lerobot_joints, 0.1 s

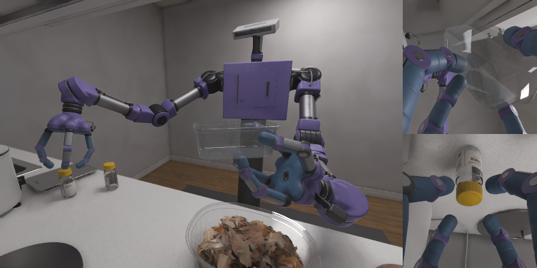R joints 47 40 64 78 -117 -29, 718 -615 123, 37 6 -93, 55 79 27, 60, tips 0 -40 179, 40 0 179, 0 40 179, -40 0 179. L joints 41 -4 50 -84 82 -80, 789 -3 245, 31 -81 50, 53 58 61, 67, tips 0 66 178, 19 0 173, 0 -20 174, -63 -3 179. Camera 1155 16 380, -93 -28 -25, -29 96 -1
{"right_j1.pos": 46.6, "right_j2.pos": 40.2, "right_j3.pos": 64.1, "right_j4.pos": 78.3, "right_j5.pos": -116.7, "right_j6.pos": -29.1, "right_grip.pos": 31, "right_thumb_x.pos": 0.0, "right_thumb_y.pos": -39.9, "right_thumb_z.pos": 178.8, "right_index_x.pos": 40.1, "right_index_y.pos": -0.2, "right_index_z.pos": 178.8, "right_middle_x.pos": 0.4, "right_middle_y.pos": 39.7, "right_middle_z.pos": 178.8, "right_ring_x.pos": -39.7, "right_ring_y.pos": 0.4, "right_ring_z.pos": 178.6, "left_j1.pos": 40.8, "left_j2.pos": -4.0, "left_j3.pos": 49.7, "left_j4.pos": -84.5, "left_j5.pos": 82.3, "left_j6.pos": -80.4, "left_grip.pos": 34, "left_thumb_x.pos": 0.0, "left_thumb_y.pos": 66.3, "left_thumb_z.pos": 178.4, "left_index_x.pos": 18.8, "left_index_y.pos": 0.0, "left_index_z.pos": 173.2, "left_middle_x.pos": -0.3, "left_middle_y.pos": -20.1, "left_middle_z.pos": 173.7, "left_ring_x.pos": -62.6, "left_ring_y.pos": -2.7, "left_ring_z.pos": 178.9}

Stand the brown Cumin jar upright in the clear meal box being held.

{"right_j1.pos": 45.9, "right_j2.pos": 39.3, "right_j3.pos": 62.5, "right_j4.pos": 75.7, "right_j5.pos": -113.3, "right_j6.pos": -31.6, "right_grip.pos": 28, "right_thumb_x.pos": 0.0, "right_thumb_y.pos": -36.9, "right_thumb_z.pos": 177.8, "right_index_x.pos": 35.1, "right_index_y.pos": -0.2, "right_index_z.pos": 177.8, "right_middle_x.pos": 0.4, "right_middle_y.pos": 34.7, "right_middle_z.pos": 177.8, "right_ring_x.pos": -35.7, "right_ring_y.pos": 0.4, "right_ring_z.pos": 177.6, "left_j1.pos": 40.8, "left_j2.pos": -4.0, "left_j3.pos": 49.7, "left_j4.pos": -84.5, "left_j5.pos": 82.3, "left_j6.pos": -80.4, "left_grip.pos": 26, "left_thumb_x.pos": 0.0, "left_thumb_y.pos": 57.2, "left_thumb_z.pos": 177.1, "left_index_x.pos": 19.3, "left_index_y.pos": 0.0, "left_index_z.pos": 173.3, "left_middle_x.pos": -2.5, "left_middle_y.pos": -19.0, "left_middle_z.pos": 173.1, "left_ring_x.pos": -48.2, "left_ring_y.pos": 6.6, "left_ring_z.pos": 176.5}
